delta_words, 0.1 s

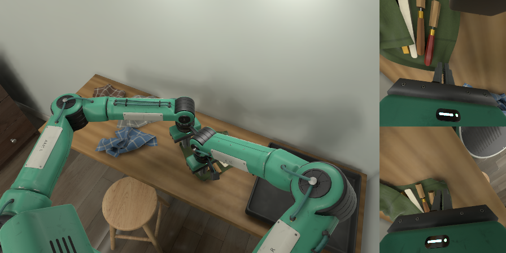R 49 879 443, 1 100 1, -86 1 -51, 5. L -12 879 565, 2 100 -1, -89 1 -45, 5. Base. Camera 927, 0 80 60, 100 0 0

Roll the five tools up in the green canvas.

R down 10 cw 3 open 3 L right 1 down 10 tipaway 1 cw 1 open 2 B500500500
